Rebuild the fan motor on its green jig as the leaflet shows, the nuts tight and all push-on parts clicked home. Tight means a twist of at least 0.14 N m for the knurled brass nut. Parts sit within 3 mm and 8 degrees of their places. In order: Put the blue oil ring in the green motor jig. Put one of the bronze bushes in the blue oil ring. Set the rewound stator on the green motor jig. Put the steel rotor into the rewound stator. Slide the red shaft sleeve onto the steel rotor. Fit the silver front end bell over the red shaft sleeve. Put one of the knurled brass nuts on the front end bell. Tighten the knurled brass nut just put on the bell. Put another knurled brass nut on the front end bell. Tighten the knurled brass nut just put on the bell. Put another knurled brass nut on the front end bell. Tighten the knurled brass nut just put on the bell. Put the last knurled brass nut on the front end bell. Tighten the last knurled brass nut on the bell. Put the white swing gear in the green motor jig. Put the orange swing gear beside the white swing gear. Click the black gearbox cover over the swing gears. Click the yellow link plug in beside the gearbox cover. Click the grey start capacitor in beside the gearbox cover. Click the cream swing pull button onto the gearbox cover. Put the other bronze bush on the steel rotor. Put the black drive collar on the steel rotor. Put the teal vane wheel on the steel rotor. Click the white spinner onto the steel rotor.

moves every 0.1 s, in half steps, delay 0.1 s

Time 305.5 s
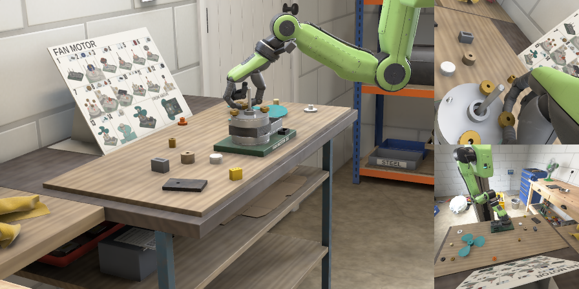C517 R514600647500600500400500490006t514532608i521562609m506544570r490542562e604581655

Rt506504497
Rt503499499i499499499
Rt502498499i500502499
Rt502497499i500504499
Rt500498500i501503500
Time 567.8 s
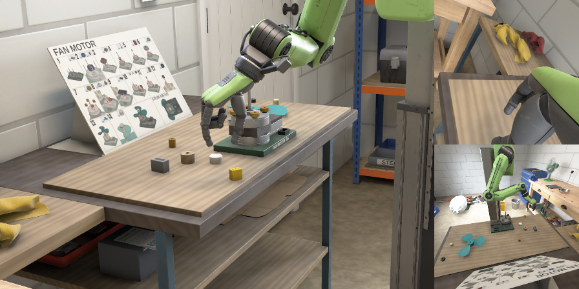C517 R501597575495600501405496469023t515521625i515573626m506544574r490540566e555561648

R522518540499472494500
R517514531499478492500
R509508518501488492500
R505504507
hold
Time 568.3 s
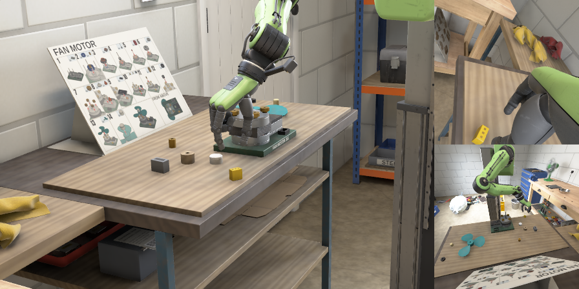C517 R505601583499600499412499452023t515521625i515573626m506544574r490540566e538530666

R502500500500500500500
R500502500
R501522496500504502500
R504542488502508502500
R508552487
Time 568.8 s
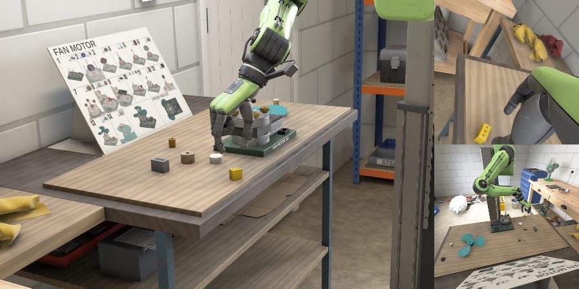C517 R505605583499600499411499454023t515521625i515573626m506544574r490540566e542534666

R506550489
R499542492
R498530498
R500514500500498500500
hold
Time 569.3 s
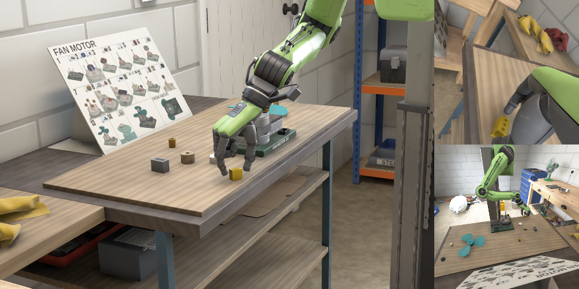C517 R506615581499600500411499455023t515521625i515573626m506544574r490540566e561552658

hold
hold
Rt500505500i500495500
Rt500506500i500494500
R500500500t500506500i500494500
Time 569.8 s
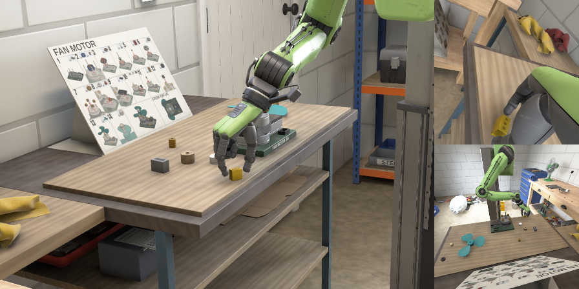C517 R506615581499600500411499454019t515523625i515571626m506544574r490540566e561552658

Rt500505500i500494500
Rt500505500i500494500
Rt499505500i500493500
Rt500503499i500495499
Rt501509497i502489496m500500498r500500498
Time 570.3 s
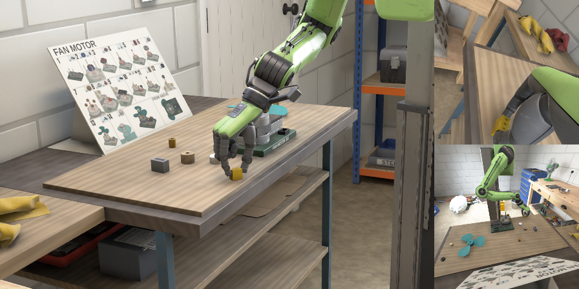C517 R506615581498600500411499454010t515528625i515564627m506544574r490540566e561552658

Rt502516495i503484494m500500497r500500497
Rt502518494i503484494m500500497r500500497
Rt502519494i502484494m500500497r500500497
Rm500500497r500500497
Ri502483494m500500497r500500497
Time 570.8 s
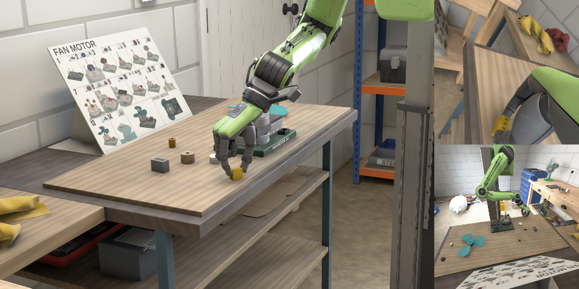C517 R506615581499600500411499454009t515529624i515563625m506544570r490540562e561552658

Rt502517495m500500497r500500497
hold
R500496500m500500497r500501497
R498472500500502500500
R493448503500506500500m500500497
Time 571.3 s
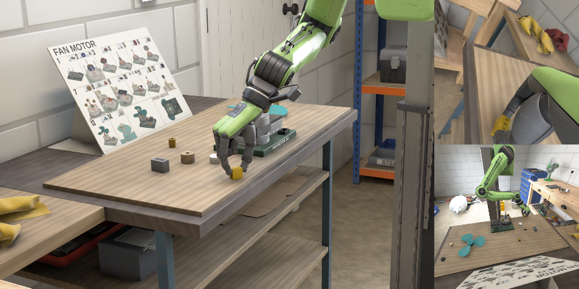C517 R506613581498600500411498455009t515529624i515563625m506544566r490541557e560550659

R476442509500518500500m500500497r500501499
R459452514500530502500
R451466517500536502500
R451476517501536504500
R453482515501536504500
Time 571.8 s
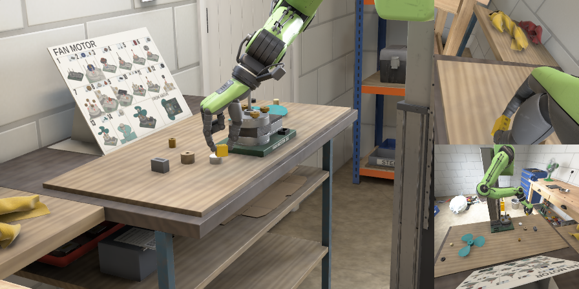C517 R498603584497600500403497475009t515529624i515563625m506544563r490542556e546543662

R453484515501536504500
R455486515501536504500
R455486515503536505500
R455486513503536505500
R455486513503536505500
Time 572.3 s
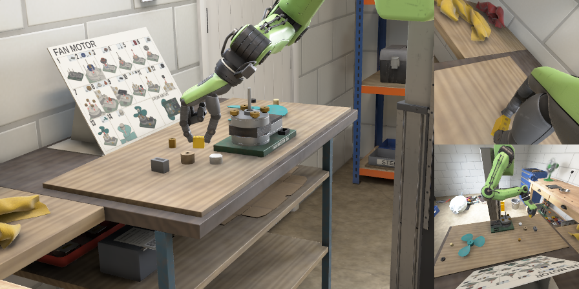C517 R485599589494600503401493511009t515529624i515563625m506544563r490542556e541550654

R455484515503536505500
R455484517504536503500
R453484517504536503500
R451484519504536503500
R449484518504536503500
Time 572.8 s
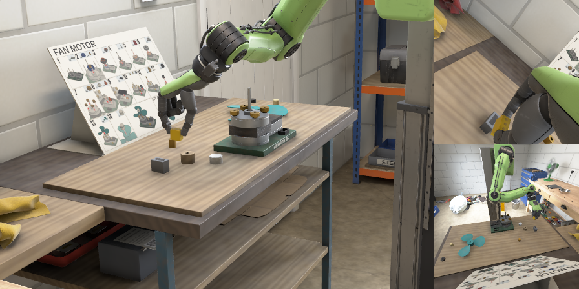C517 R473595593493599508410491543009t515529624i515563625m506544563r490542556e534557644

R446482520502536502500
R444482522502536502500
R442480523502536502500
R438478525502536500500
R431478526502534500500
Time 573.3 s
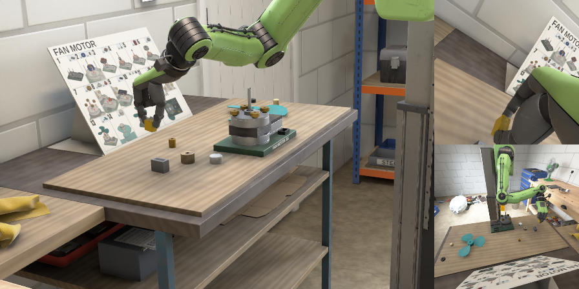C517 R458590598495599511429489570009t515529624i515563625m506544563r490542556e523558633

R429476528502532500500
R429476529500528502500
R441480525500522502500
R457484520498516500500
R478490511500510500500
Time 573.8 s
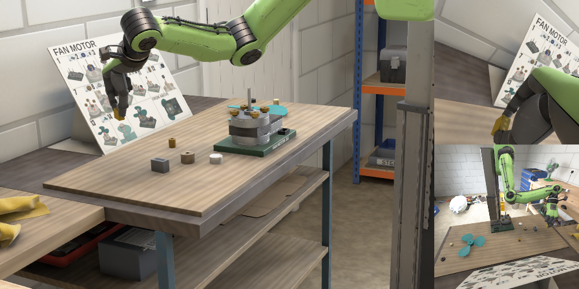C517 R441585605499599512448489585009t515529624i515563625m506544563r490542556e512554624

R493496505
hold
hold
hold
hold
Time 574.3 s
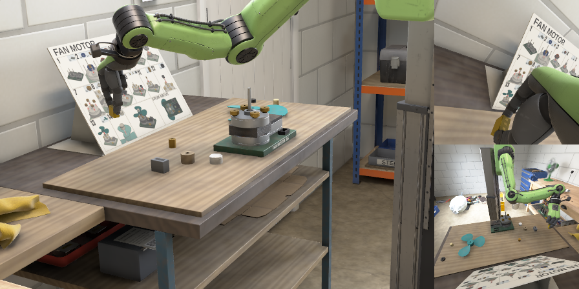C517 R440585605499599512449489585009t515529624i515563625m506544563r490542556e511554624

B500500499
Rt501518495m500501500r500501499 B500500496
B500500491
R500500500500500500500 B500500485
B500500480
B500500475
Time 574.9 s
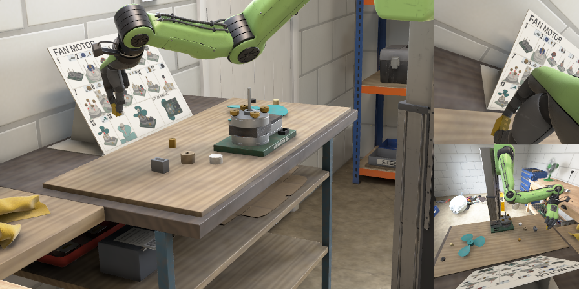C517 R442585612499599512452489587009t515529624i515563625m506545563r490543555e513554628

B500500470
B500500465
B500500461
B500500457
B500500453
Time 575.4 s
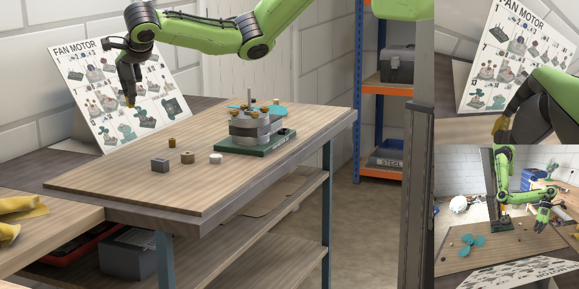C517 R447585631500599512463489592009t515529624i515563625m506545563r490543555e519554637

R502500500 B500500449
B500500444
B500500440
B500500436
B500500434
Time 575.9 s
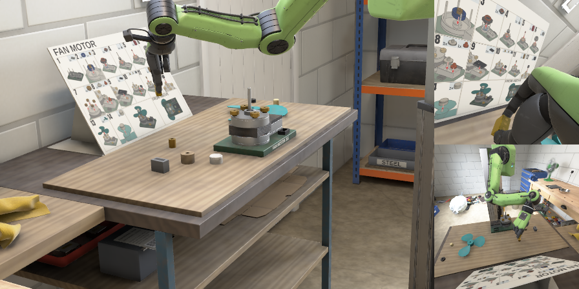C517 R464585665503599511484489598009t515529624i515563625m506545563r490543555e537554656

B500500430
R502498502 B499500427
B499500424
B500500422
B500500419
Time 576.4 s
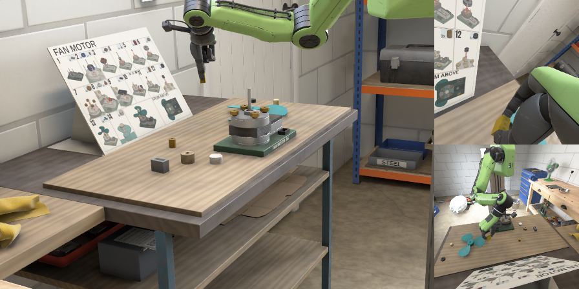C517 R495585700506599510511489599009t515529624i515563625m506545563r490543555e562553672

B500500417
B500500415
B500500413
B500500412
B500500411
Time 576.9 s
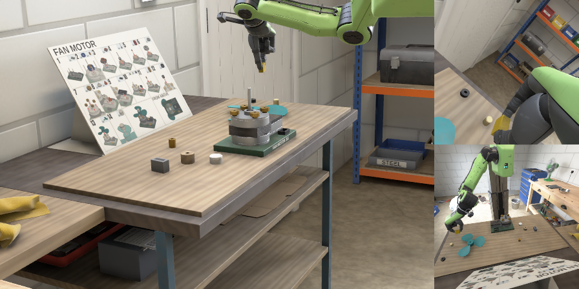C517 R540585729509599508541489590009t515529624i515563625m506545563r490543555e595553681

B500500411
B500500411
B500500410
B500500410
B499500410
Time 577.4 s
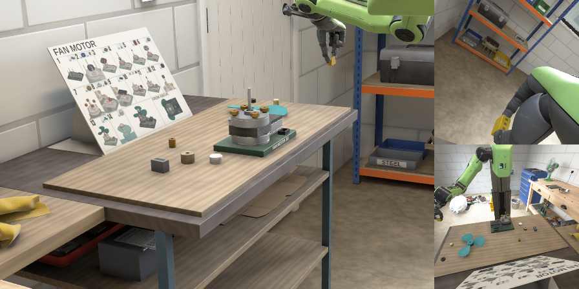C517 R594585742511599505568489572009t515529624i515563625m506545563r490543555e631554679

B499500412
B500500412
B500500414
B500500416
B500500418
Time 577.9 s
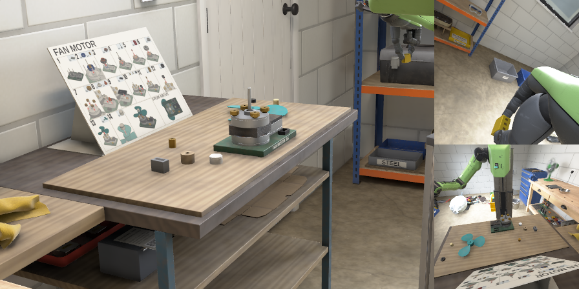C517 R648585738512599501588489547009t515529624i515563625m506545563r490543555e663554666

B500500420
B500500422
B500500425
B500500428
B500500431
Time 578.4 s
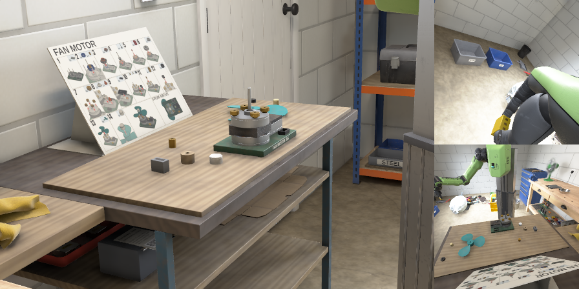C517 R689585722512599498597489523009t515529624i515563625m506545563r490543555e683554651

B500500434
R498500500 B500500438
B500500442
B500500446
B500500450
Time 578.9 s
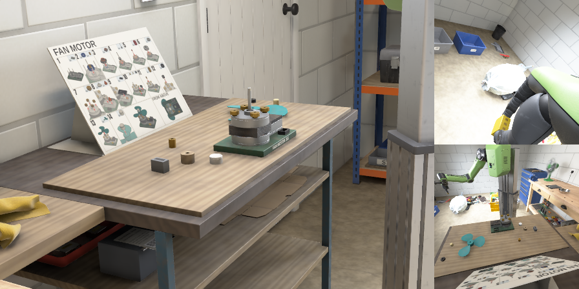C517 R723585697511599495599489498009t515529624i515563625m506545563r490543555e702554627

B500500454
B500500458
B500500463
B500500468
B500500473
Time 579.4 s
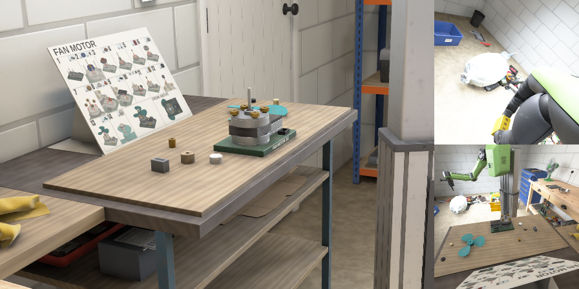C517 R740585679510599494598489484009t515529624i515563625m506545563r490543555e709554613

B500500477
B500500482
R498498502 B500500487
B500500492
B499500497
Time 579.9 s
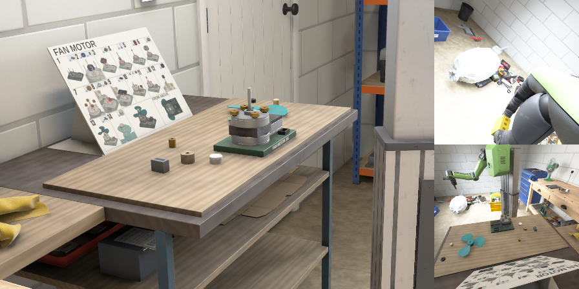C517 R746585671509599493597489478009t515529624i515563625m506545563r490543555e711554607

B494500500
B485500501
B475500500
B465500500
B456500500
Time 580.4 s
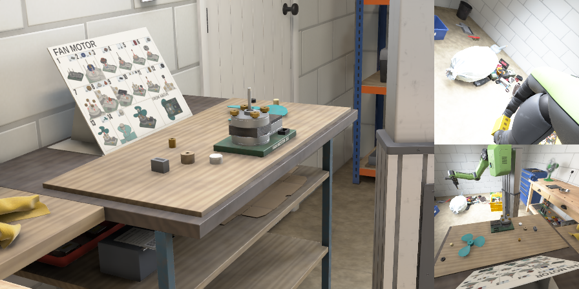C517 R746585663509599493597489478009t515529624i515563625m506545563r490543555e710554601

B448500500
B441500500
B436500500
B432500500
B430500500
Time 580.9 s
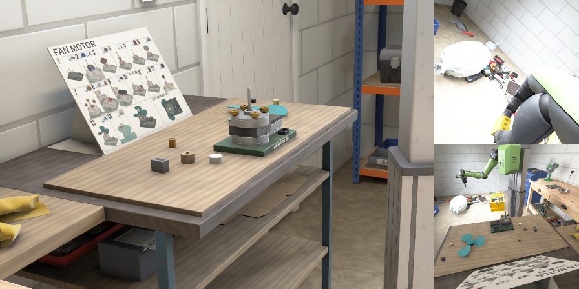C517 R744585630509599493597489478009t515529624i515563625m506545563r490543555e709554565

B430500500
B431500501
B434500501
B438500501
B443500500
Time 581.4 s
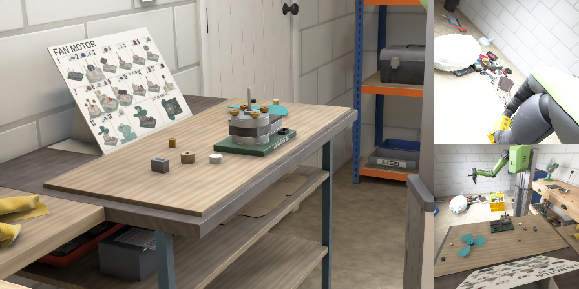C517 R743585597509599493597489478009t515529624i515563625m506545563r490543555e708554536

B449500500
B457500500
B466500500
B476500500
B486500500
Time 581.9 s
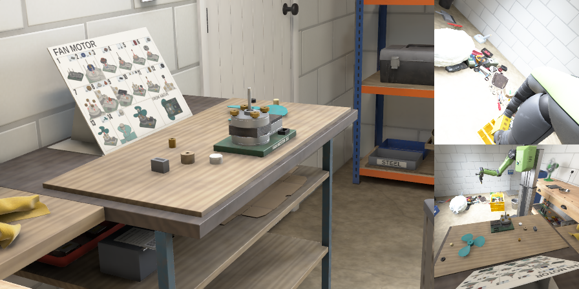C517 R742584573509599493597489478009t515529624i515563625m506545563r490543555e706554509

B495500501
B500500506
B501500514
B500500523
B500500530
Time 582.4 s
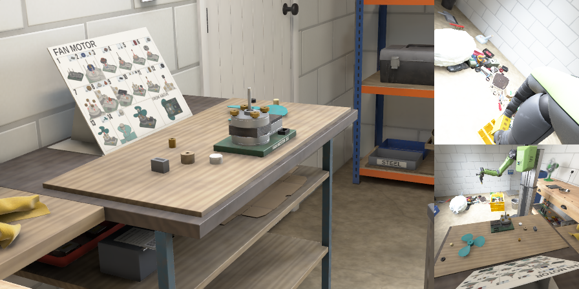C517 R738585577509599493598489481009t515529624i515563625m506545563r490543555e705554511

B500500537
R498500502 B500500544
B500500551
B500500557
B500500563
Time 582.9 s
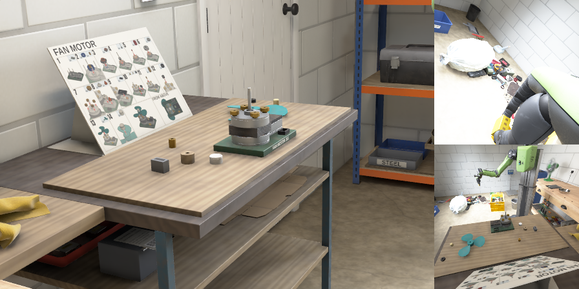C517 R719585598510599495599490498009t515529624i515563625m506545563r490543555e697554528

B500500568
B500500573
R498500502500498500500 B500500577
B500500580
B500500583
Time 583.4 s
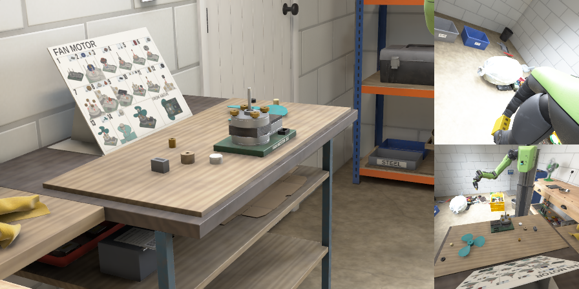C517 R681585625511599498596490526009t515529624i515563625m506545563r490543555e679554551

B500500585
B500500586
B500500586
Rt502518494i503484495 B500500586
B500500584
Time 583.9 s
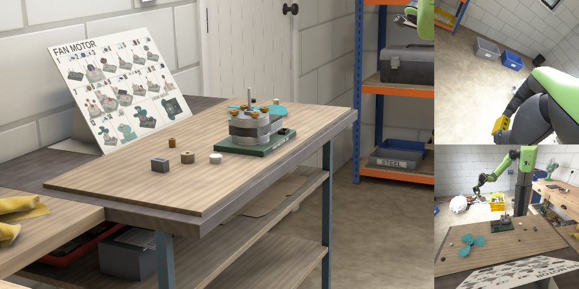C517 R630585641511599502583490554009t515529624i515563625m506545563r490543555e651554571

B500500582
B500500580
B500500577
B500500572
B500500567
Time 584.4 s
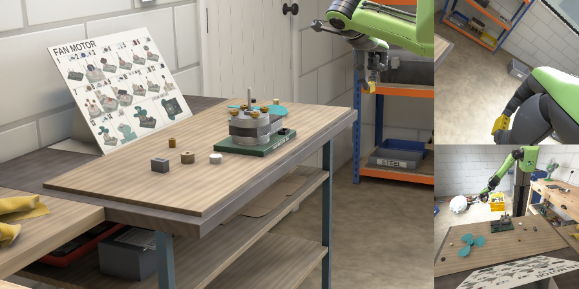C517 R585585643510599505566490574009t515530624i516563626m506545563r490543555e627554580

B500500561
B500500555
B500500549
B500500543
R502500500 B500500535
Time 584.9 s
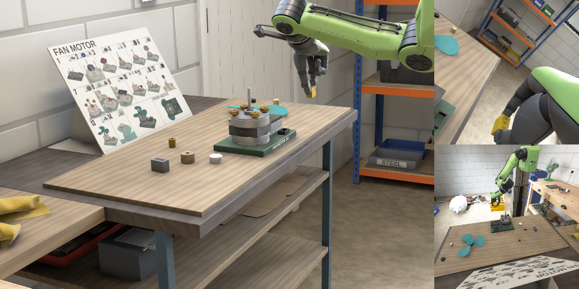C517 R548585635509599507548490587009t515530624i516563626m506545563r490543555e600554583

B500500527
B500500520
R500498500500502500500 B500500512
R502500500
hold
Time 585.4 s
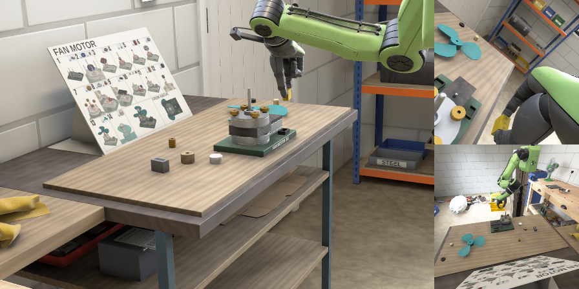C517 R538585631509599507543489589009t515530624i516563626m506545563r490543555e593554582

R500500500
hold
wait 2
R500504500
R500516500e500516500
R500524500e500526500
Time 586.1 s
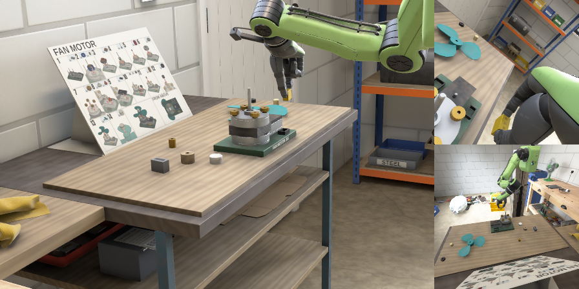C517 R539585631509599507544490589009t515530624i516563626m506545563r490543555e593555582

R500520500e500522502
hold
hold
R500498498
hold
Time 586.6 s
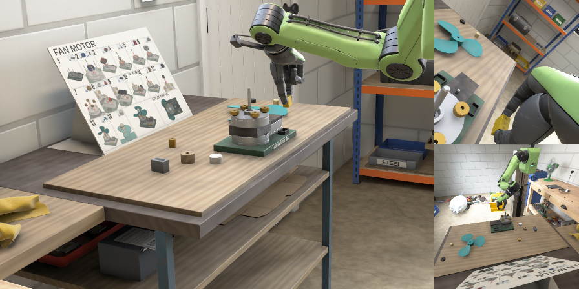C517 R539589631509599508544489589009t515530624i516563626m506545563r490543555e593557582

hold
R499496522500508500500
R499494546498516502500
R497498570497520504500
R498514577497520506500
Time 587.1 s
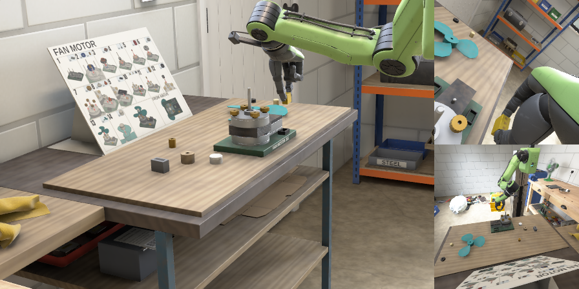C517 R538588640508600505552491585009t515530624i516563626m506545563r490543555e588555584

R500538567495516507500
R501560547497508508500
R503566523499500506500
R501562508499494504500
R500550500500492502500
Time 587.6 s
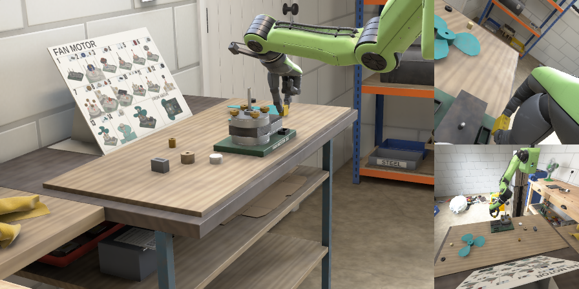C517 R538601650504600501558497582009t515530624i516563626m506545563r490543555e582553584

R500538498500492502500
R500522500
hold
R500500500
Rt503517494i502483494
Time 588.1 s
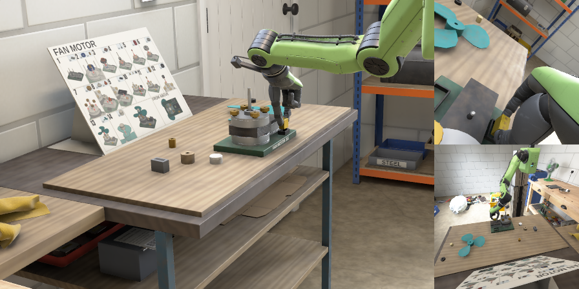C517 R538607650503600501554498584009t515530624i516563626m506545563r490543555e583555583

hold
R500500500500498500500
R500504500500496500500
R500506500500496500500
R500506498
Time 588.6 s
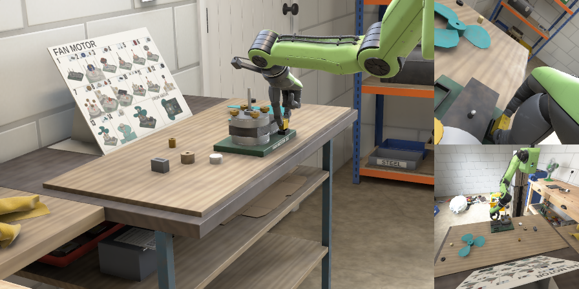C517 R538608650503600501552497585009t517530624i515563626m506545563r490543555e583556582

R500506498
R500506500
R500508500
R500508500
R500508500500500500500t501517495
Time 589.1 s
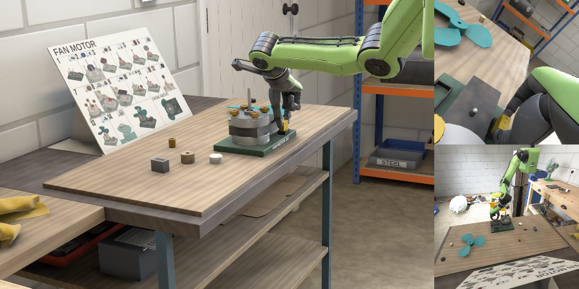C517 R538609650502600501552498585009t516530624i515563625m506545563r490543555e583556582

hold
R500508498
hold
Rt502520494i504479493r500500501
R500502498t503530487i506469486
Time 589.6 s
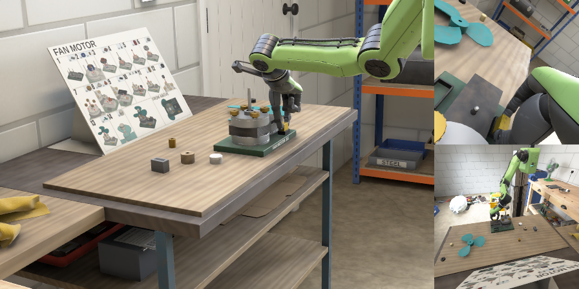C517 R538610650502600501552498585009t516530624i515564625m506545563r490543555e583556582

R500506500t504533486i506466484
R500508500500500500500
R500508500
R500512500500500502500t504533485
R500514500
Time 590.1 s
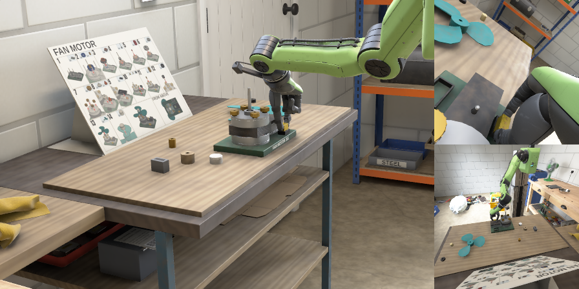C517 R538611650502600501552498586008t516531624i515563625m506545563r490543556e583556582

R500518498
R502520500
R502522500
R502524500496500499500
R502524500
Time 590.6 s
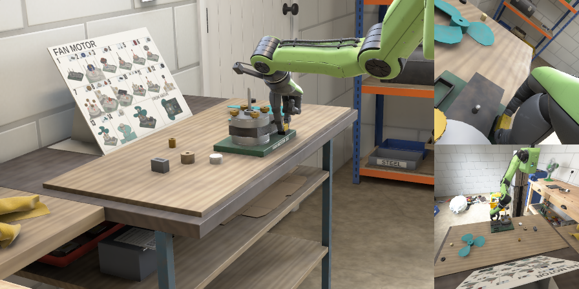C517 R538611650501600501552498586008t515531624i515563625m506545563r490543556e582556582

hold
R502524498498500500500
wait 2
R502520500
R500514500
R500510500
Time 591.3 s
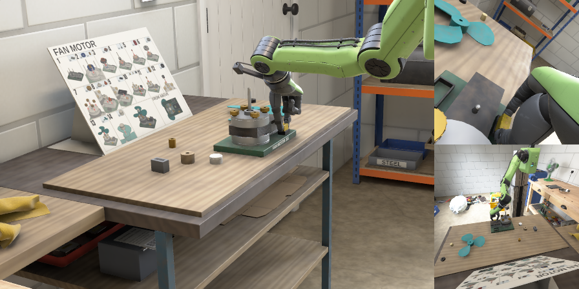C517 R538611650501600501552498585008t515531623i515563625m506545563r490543556e582556582

R500506500498502500500t503525491i505473489
Rt501509498i502490498
Rt500499500i500501500
Rt500498500i500502500
Rt500497500i499503500
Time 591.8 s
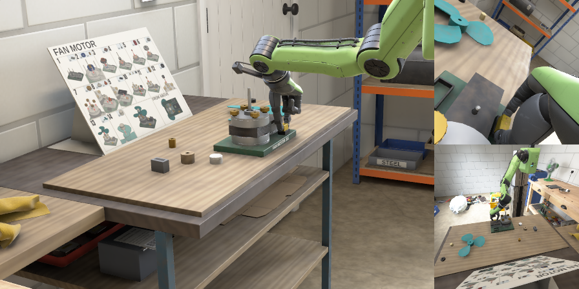C517 R538611650501600501553498585010t515530624i515564626m506545563r490543556e582556582

Rt501497500i500503500
Rt500494500i500506500m500499505r500498504
Rt500493500i500506499m500499504r500497506
Rt500496500i500503499m500498508r500498507
Rm500500506r500499505
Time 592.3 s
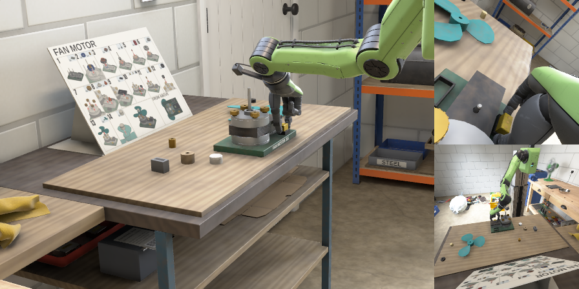C517 R538612650501600501553499585021t515522624i515572625m506544567r490541561e582556582

Rt500501500i500499500m500500506r500500504
Rm500500502
Rm500500502
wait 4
R502498498
hold
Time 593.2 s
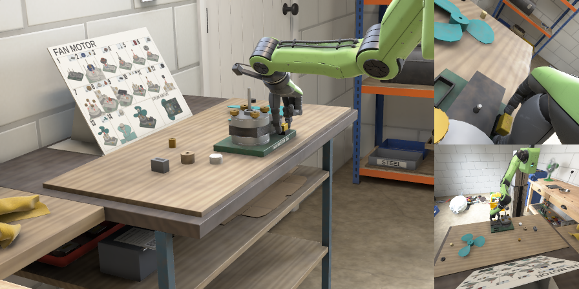C517 R538612650501600501553499585020t515522624i515571625m507543574r490540566e582556582

R502500498500500500500
hold
R500500500
R500496500
R500472500500506498500
R500444500500512498500t500494500i500505500
